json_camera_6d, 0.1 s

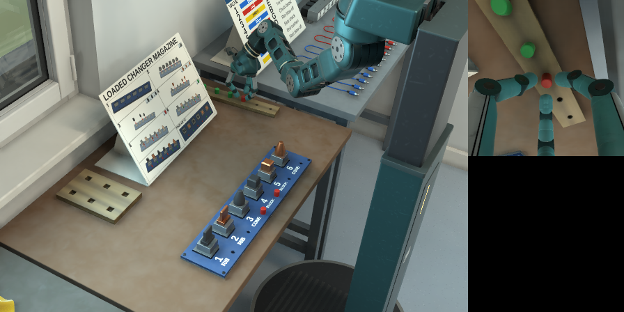R 33 -212 2191, -5 77 63, 99 -5 14, 27, tips 0 -22 152, 19 11 153, -19 11 152. Base. Camera 1264, 5 -77 -63
{"arm": {"position": [0.033, -0.212, 2.191], "rotation": [-0.142, -0.632, 0.762, 0.989, -0.053, 0.140], "gripper": 0.027, "thumb": [0.000, -0.022, 0.152], "index": [0.019, 0.011, 0.153], "middle": [-0.019, 0.011, 0.152]}, "base": [0.000, 0.000, 0.000]}

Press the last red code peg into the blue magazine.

{"arm": {"position": [0.032, -0.204, 2.198], "rotation": [-0.141, -0.633, 0.761, 0.989, -0.052, 0.139], "gripper": 0.027, "thumb": [0.000, -0.022, 0.152], "index": [0.020, 0.011, 0.152], "middle": [-0.019, 0.011, 0.152]}, "base": [0.000, 0.000, 0.000]}
